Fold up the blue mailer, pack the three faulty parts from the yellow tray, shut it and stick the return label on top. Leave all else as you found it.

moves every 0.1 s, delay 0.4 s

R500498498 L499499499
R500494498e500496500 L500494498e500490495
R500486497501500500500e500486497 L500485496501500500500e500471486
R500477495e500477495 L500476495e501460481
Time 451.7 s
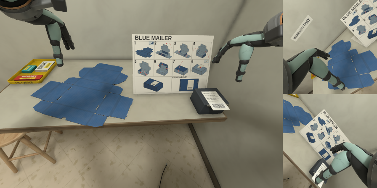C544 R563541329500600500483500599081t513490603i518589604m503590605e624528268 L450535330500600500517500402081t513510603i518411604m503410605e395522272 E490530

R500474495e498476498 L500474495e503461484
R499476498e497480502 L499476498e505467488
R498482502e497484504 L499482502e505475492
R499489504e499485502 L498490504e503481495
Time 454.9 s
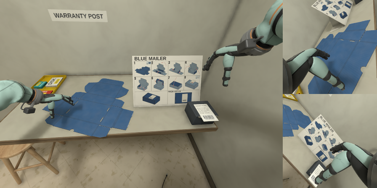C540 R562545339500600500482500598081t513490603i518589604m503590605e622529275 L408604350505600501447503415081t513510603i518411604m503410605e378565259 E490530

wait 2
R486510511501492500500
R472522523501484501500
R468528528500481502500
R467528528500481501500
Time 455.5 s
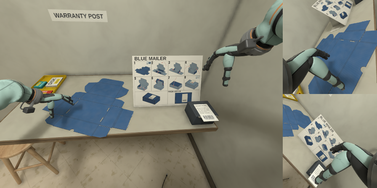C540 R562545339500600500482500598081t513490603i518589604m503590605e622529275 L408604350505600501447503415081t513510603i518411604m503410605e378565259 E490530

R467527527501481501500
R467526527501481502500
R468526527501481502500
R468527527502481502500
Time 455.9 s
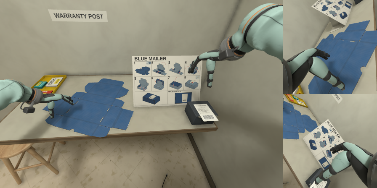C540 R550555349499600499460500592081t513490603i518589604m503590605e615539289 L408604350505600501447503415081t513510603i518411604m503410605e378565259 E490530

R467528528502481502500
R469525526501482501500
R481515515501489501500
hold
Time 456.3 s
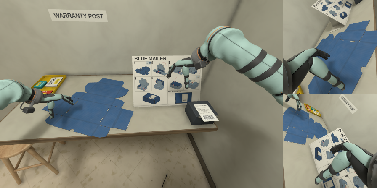C540 R536567361497600499436499577081t513490603i518589604m503590605e603552302 L408604350505600501447503415081t513510603i518411604m503410605e378565259 E490530

hold
hold
hold
hold
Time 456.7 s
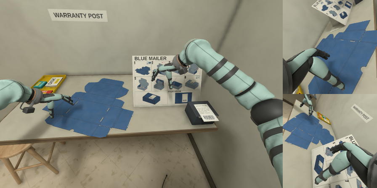C540 R525576370495600499421497562081t513490603i518589604m503590605e594558307 L408604349505600501447503415081t513510603i518411604m503410605e378565258 E490530

R500498500
L501498499
hold
hold
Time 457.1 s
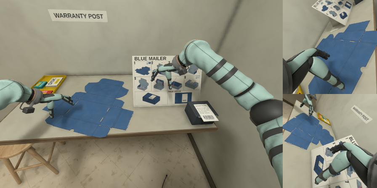C540 R525576370495600499421496562081t513490603i518589604m503590605e594559307 L408604350505600501447503415081t513510603i518411604m503410605e378565259 E490530

hold
hold
B500502499
B502509495
B504518488
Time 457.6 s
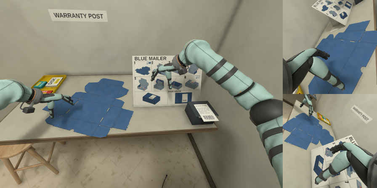C540 R525576370495600500421496562081t513490603i518589604m503590605e594558307 L408604350505600501447503415081t513510603i518411604m503410605e378565259 E490530

B507528482
B509537477
B511545473
B512551469
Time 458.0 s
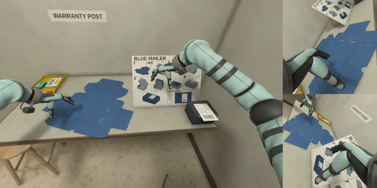C540 R525576370495600499421496562081t513490603i518589604m503590605e593558308 L407603350504600501447503415081t513510603i518411604m503410605e377565258 E490530

B514556465
B515560462
B516563461
B516565460
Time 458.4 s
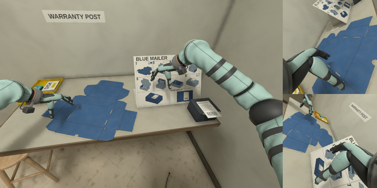C540 R525576370495600499421496562081t513490603i518589604m503590605e593558308 L408604350505600501447503415081t513510603i518411604m503410605e377565259 E490530

B516565460
B516562461
B515559463
B514555466
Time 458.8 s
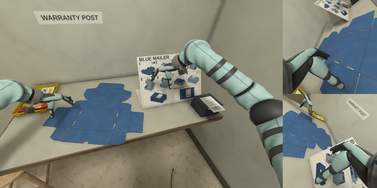C540 R525576370495600499421496562081t513490603i518589604m503590605e596558309 L408604350505600501447503415081t513510603i518411604m503410605e381565257 E490530

B512549469
B510542473
B508535479
B506526484
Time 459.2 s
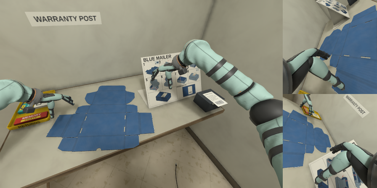C540 R526576370495600500421497562081t513490603i518589604m503590605e596558308 L408604350505600501447503415081t513510603i518411604m503410605e381565258 E490530

B504516490
B502507496
hold
hold
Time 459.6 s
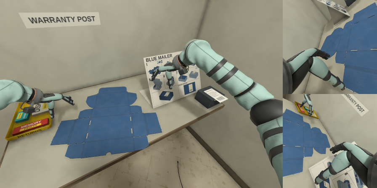C540 R526576370495600500421497562081t513490603i518589604m503590605e595558307 L409604350505600501447503415081t513510603i518411604m503410605e379565259 E490530

hold
hold
hold
hold
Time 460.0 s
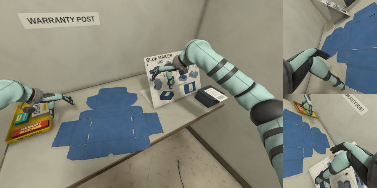C540 R526576370495600499422496562081t513490603i518589604m503590605e594558307 L408604350504600501447503415081t513510603i518411604m503410605e377565259 E490530

hold
hold
Lt503499501i500498499
Lt526483502i501492496m500494499
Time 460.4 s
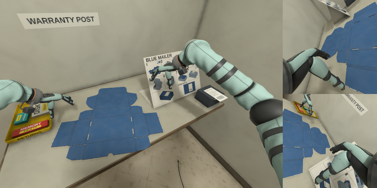C540 R525576370495600499421497562081t513490603i518589604m503590605e594558307 L408604350505600501447503415081t513510603i518411604m503410605e378565259 E490530

Lt547457492i503479488m500485496
Lt547433476i504472481m500471489
Lt520422461i504475480m500472487
Lt494438465m500479488
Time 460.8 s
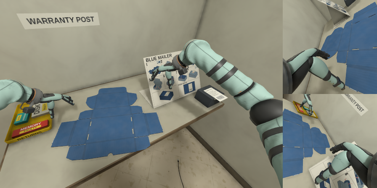C540 R525576370495600499421496562081t513490603i518589604m503590605e594558307 L408604350505600501447503415081t526504605i518409603m503408605e378565259 E490530

Lm500490492
Lt487487494i501498497m500494495
Lt492498503i501504504m500515510
Lt491506509i502513510m501562515
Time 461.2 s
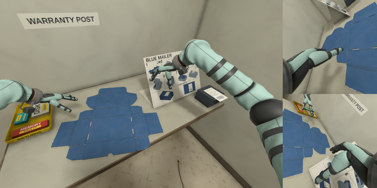C540 R525576370495600499421496562081t513490603i518589604m503590605e594558307 L408604350505600501447503415035t564429571i522384587m503378593e378565259 E490530

Lt486512513i502516512m501590486
Lt480515511i502516510m501574455
Lt484511507i501510505
Lt490506502
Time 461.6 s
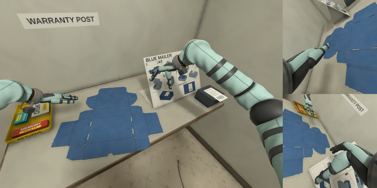C540 R525576370495600499421496562081t513490603i518589604m503590605e594558307 L408604350505600501447503415014t549417568i523388591m503393602e378565259 E490530

Lt496503500i500502500m500501493
Lt499502499i500501500m500499495
Rt503501501i500502499 Lt500503500i500499499m500499496
Rt526518502i501508496m500506499 Lt500501500i500498499
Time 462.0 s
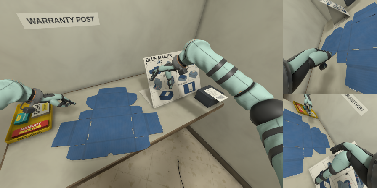C540 R525576370495600499421496562081t513490603i518589604m503590605e594558307 L408604350505600501447503415000t529431579i524407603m504467559e378565259 E490530

Rt547543492i503521488m500515496 Lt499501500
Rt547567476i504528481m500529489
Rt520577461i504525480m500528487
Rt494562465m500520488
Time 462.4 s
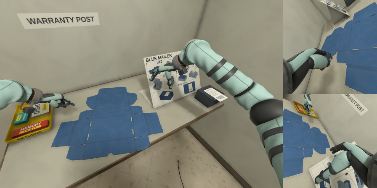C540 R525576370495600499421496562081t518492604i518590604m503591605e594558307 L408604350505600501447503415000t528434579i524411604m504466554e378565259 E490530

Ri501506493m500510492
Rt486515492m500506495
Rt491502503i501497503m500488508
Rt492493510i502490508m501438515
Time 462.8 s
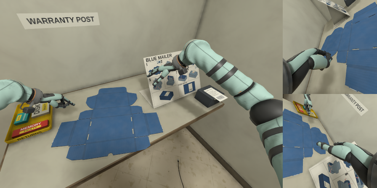C540 R525576370495600499421496562030t560577568i522617586m503623592e594558307 L408604350505600501447503415000t527434579i524411604m504466554e378565259 E490530

Rt487487513i502481513m501410486
Rt481484511i502485510m501425456
Rt483488507i501489506
Rt490493502m500493474
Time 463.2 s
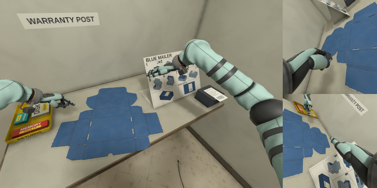C540 R525576370495600499421496562015t548583568i523613590m503608601e594558307 L408604350505600501447503415000t527434579i524411604m504466554e378565259 E490530

Rt495497501i500498500
Rt499498501m500500495
R499508498t500498500i500500499 L499501499
R497527498i501502499 L497508499
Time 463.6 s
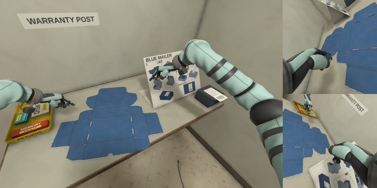C540 R525576370495600499421496562000t528568579i524592603m504533558e594558307 L408604350505600501447503415000t527434579i524411604m504466554e378565259 E490530

R496541498 L496513498
R496545497 L495514498
R495546497i500503498 L495514499500501500500
R495546497 L495514499
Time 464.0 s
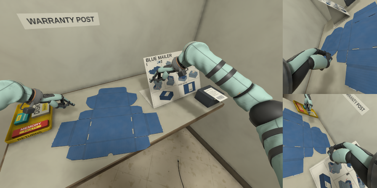C540 R524584370495600499421496562000t528566579i524589604m504533554e594562307 L407607350505600501447503415000t527434579i524411604m504466554e378566259 E490530

R496545497500501500500 L495514498
R496545497 L495514498
R496536497 L496510498
R498517498 L499504499
